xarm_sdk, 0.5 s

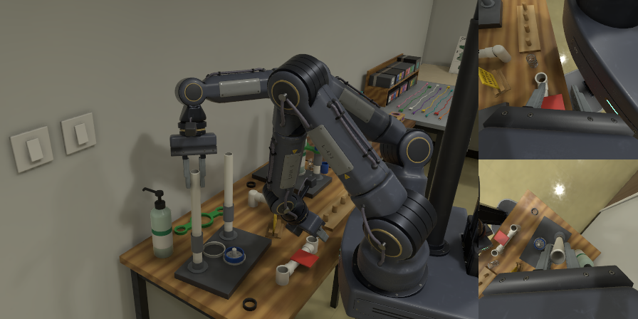R 541 142 286, -13 22 -97, 86 51 0, 24. L 255 -11 116, -34 -58 -74, -87 50 1, 50. Base. Camera 106 974 791, 32 -84 -43, -93 -36 1
right.set_servo_cartesian([541.2, 142.1, 286.3, -179.8, -15.0, 120.5])
right.set_gripper_position(186)
left.set_servo_cartesian([255.1, -11.1, 116.0, 179.5, -41.9, -119.4])
left.set_gripper_position(388)
base.move(0.0, 0.0, 0.0)

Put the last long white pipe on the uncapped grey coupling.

right.set_servo_cartesian([541.4, 141.4, 270.0, -180.2, -15.3, 120.6])
right.set_gripper_position(302)
left.set_servo_cartesian([255.1, -11.0, 116.0, 179.5, -41.8, -119.4])
base.move(0.0, 0.1, 0.0)
